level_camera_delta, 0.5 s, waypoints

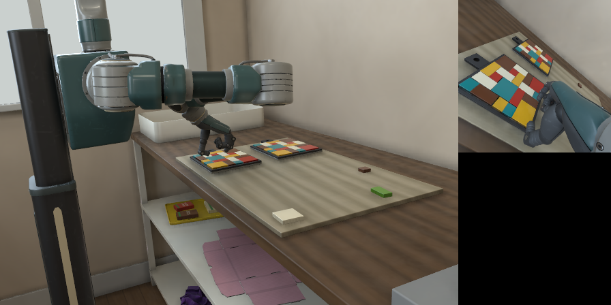R -59 338 1271, -1 100 4, 90 0 43, 31, tips 16 15 108, 16 79 108, 6 44 74, -10 40 66, -22 40 59. Base. Camera 400, -2 25 97, 100 7 0

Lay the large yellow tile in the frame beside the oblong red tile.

R563445426499470498501t500499501i500500500m500500500r500500500l501499501 B500500500
